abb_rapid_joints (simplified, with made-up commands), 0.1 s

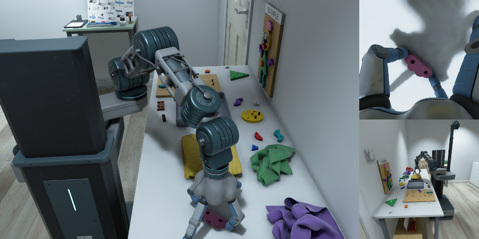R joints 67 84 50 73 -1 58 -18, -295 -390 18, 1 0 -100, -67 -74 0, 72, tips 0 -45 157, 123 0 139, 0 46 157, -123 0 139. Torso joints 509. Base. Camera -801 -298 644, 84 -2 -54, -4 -100 -3
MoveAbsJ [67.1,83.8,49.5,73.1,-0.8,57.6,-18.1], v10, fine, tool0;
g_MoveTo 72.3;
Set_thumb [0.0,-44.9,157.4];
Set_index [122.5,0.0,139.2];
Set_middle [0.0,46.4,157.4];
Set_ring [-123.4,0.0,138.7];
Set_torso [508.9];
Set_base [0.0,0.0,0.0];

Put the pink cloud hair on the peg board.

MoveAbsJ [67.2,83.8,48.9,73.1,-0.8,58.2,-18.0], v30, fine, tool0;
g_MoveTo 56.6;
Set_thumb [0.0,-37.7,155.8];
Set_index [115.5,0.0,144.2];
Set_middle [0.0,34.9,154.5];
Set_ring [-117.3,0.0,143.9];
